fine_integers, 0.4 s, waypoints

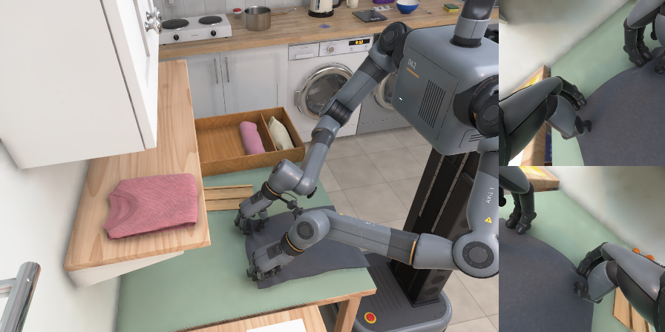R 603 22 837, 2 4 -100, 100 -1 2, 18, tips 18 33 121, 25 67 123, 6 68 123, -13 40 63. L 597 183 839, 2 -3 -100, -100 0 -2, 31, tips 17 -24 123, 26 -72 124, 6 -72 124, -13 -40 65. Base. Camera 714 732 1699, -12 -76 -64, -98 19 -5
60285,2163,83717,-22276,-22010,-690,1782,1776,3292,12118,2535,6670,12330,560,6778,12265,-1316,4014,6346,59659,18316,83855,22095,-22144,570,3082,1675,-2440,12296,2579,-7173,12427,560,-7171,12371,-1314,-4034,6524,0,0,0

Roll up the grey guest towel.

60228,2117,83411,-22290,-21993,-656,2420,1664,2670,12256,2532,6740,12438,560,6778,12365,-1321,4019,6461,59646,18444,83564,22111,-22129,561,1518,1729,-3524,12079,2569,-6658,12403,560,-6626,12315,-1317,-4034,6103,4,0,1
